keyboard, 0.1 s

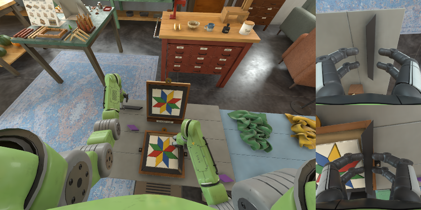R 149 746 206, 1 100 0, 98 -1 -18, 17, tips 19 -17 131, 18 16 131, -18 16 131, -18 -17 131. L -260 751 504, 0 100 -1, 16 1 99, 40, tips 19 28 131, 18 -28 131, -18 -28 131, -18 28 131. Base. Camera 798, 0 83 56, 100 0 0

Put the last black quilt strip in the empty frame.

R> a2 s3 q1 x15 L> a1 w2
